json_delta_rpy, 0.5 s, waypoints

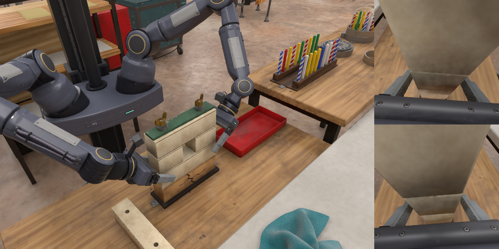R 499 30 131, -12 78 -61, 99 15 0, 90. L 469 211 132, 11 -77 -62, -99 -15 0, 90. Base. Camera 1056 -185 734, -70 39 -60, 52 85 -5

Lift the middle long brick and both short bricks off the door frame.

{"right": {"position": {"x": 0.0, "y": -0.1, "z": 0.2}, "grip": 0.64}, "left": {"position": {"x": 0.9, "y": 0.5, "z": 0.2}, "rotation": {"roll": 0.1, "pitch": 0.0, "yaw": 0.0}, "grip": 0.64}, "base": {"forward": -0.1, "left": -0.1, "turn_left": 0.0}}
